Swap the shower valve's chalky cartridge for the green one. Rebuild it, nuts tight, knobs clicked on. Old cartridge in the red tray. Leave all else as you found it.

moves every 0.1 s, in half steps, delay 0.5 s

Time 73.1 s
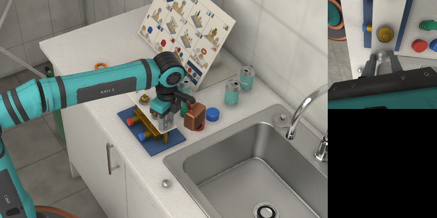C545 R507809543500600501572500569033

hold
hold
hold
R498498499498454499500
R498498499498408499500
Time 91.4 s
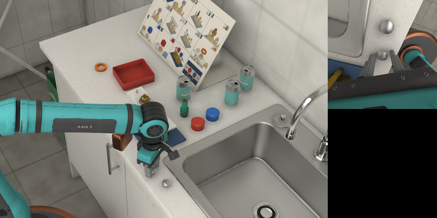C545 R496828514500600500453500412050

R493436633500534500500
R493460643500534500500
R492486646501532501500
R493504638503530500500
R493520609503524500500
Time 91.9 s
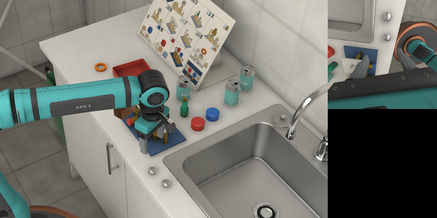C545 R496803526500600500436500423072

R495526576503518500500
R495520538
R496510517
hold
hold
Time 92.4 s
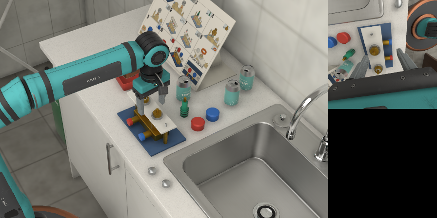C545 R495797556500600499419500442072

hold
hold
hold
R499498497
hold
